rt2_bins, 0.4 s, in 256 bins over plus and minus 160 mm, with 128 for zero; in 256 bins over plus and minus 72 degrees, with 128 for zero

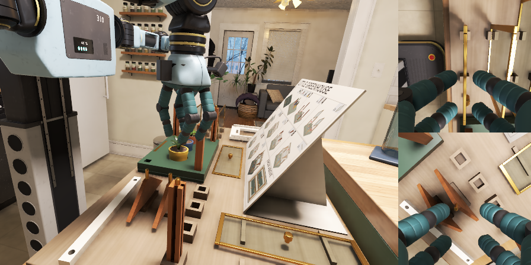R 489 -240 178, 1 1 -100, 79 -61 0, 28, tips 18 -22 131, 19 22 131, -19 22 131, -19 -22 131. L 344 285 160, 3 0 -100, 100 0 3, 14, tips 19 15 131, 19 -15 131, -19 -15 131, -19 15 131. Base. Camera 591 -596 295, -19 93 -30, 97 22 7

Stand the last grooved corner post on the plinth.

0 137 58 128 128 128 66 191 128 128 128 128 128 128 128 128 128 128 128 128 128 128 128 128 128 128 222 128 128 128 128 128 128 128 128 128 128 128 128 128 128 128
